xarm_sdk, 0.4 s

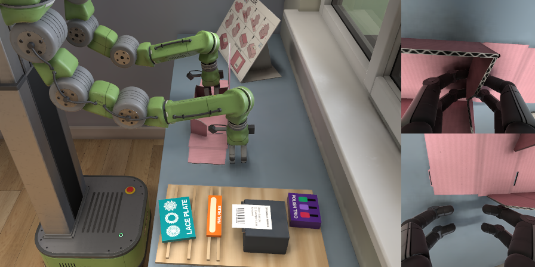R 609 -147 756, 7 24 -97, 2 97 24, 46, tips 18 -31 131, 18 31 131, -18 31 131, -18 -31 131. L 534 155 751, 12 0 -99, 4 100 0, 0, tips 15 8 138, 18 -6 139, -18 -4 135, -18 10 137. Base. Camera 502 -1107 1623, -1 77 -64, 100 1 0
right.set_servo_cartesian([609.3, -147.0, 756.3, 165.8, 3.6, 177.9])
right.set_gripper_position(312)
right.move_thumb(18.3, -31.0, 130.8)
right.move_index(18.4, 31.3, 130.6)
right.move_middle(-18.4, 30.8, 130.6)
right.move_ring(-18.4, -31.1, 131.1)
left.set_servo_cartesian([533.5, 155.4, 751.4, 179.9, 6.8, 177.5])
left.set_gripper_position(0)
left.move_thumb(15.4, 8.0, 137.8)
left.move_index(18.4, -6.4, 138.6)
left.move_middle(-18.4, -4.1, 134.7)
left.move_ring(-18.4, 9.8, 137.2)
base.move(0.0, 0.0, 0.0)

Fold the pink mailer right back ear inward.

right.set_servo_cartesian([551.4, -124.9, 755.8, 166.7, 3.7, 177.7])
right.set_gripper_position(311)
right.move_index(18.4, 31.5, 130.5)
right.move_middle(-18.4, 31.2, 130.8)
right.move_ring(-18.4, -31.7, 130.3)
left.set_servo_cartesian([531.4, 155.0, 734.4, 179.9, 6.2, 177.0])
left.set_gripper_position(1)
left.move_thumb(15.6, 1.8, 134.3)
left.move_index(18.4, -2.8, 140.4)
left.move_middle(-18.4, 7.4, 129.5)
left.move_ring(-18.4, -7.4, 129.3)
